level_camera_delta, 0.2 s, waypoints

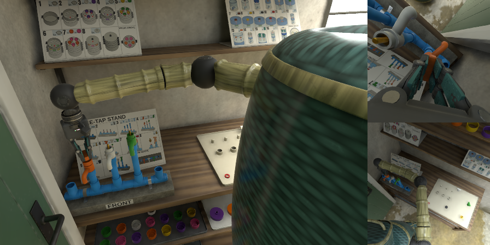R -396 466 626, 0 100 0, -82 0 -58, 14. Base. Camera 722, -2 48 88, 100 4 0

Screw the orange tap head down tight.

R499516500500549499486 B500500500
